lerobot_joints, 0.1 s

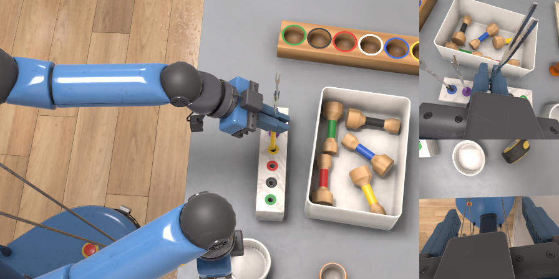R joints -17 7 108 0 -115 17, 449 -104 250, 0 0 -100, 0 -100 0, 94. L joints -5 -3 92 6 -38 -7, 589 161 186, 78 -12 -62, -16 -99 0, 7. Torso joints 845. Camera 478 -384 1376, -2 40 -91, 100 -8 -5
{"right_j1.pos": -16.8, "right_j2.pos": 7.1, "right_j3.pos": 107.7, "right_j4.pos": 0.0, "right_j5.pos": -114.8, "right_j6.pos": 16.8, "right_grip.pos": 100, "left_j1.pos": -4.6, "left_j2.pos": -2.8, "left_j3.pos": 92.1, "left_j4.pos": 5.7, "left_j5.pos": -37.6, "left_j6.pos": -7.3, "left_grip.pos": 8, "t1.pos": 845.0}

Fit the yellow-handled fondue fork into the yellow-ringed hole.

{"right_j1.pos": -16.8, "right_j2.pos": 7.1, "right_j3.pos": 107.7, "right_j4.pos": 0.0, "right_j5.pos": -114.8, "right_j6.pos": 16.8, "right_grip.pos": 100, "left_j1.pos": -4.7, "left_j2.pos": -2.6, "left_j3.pos": 92.0, "left_j4.pos": 5.6, "left_j5.pos": -37.7, "left_j6.pos": -7.1, "left_grip.pos": 0, "t1.pos": 845.0}
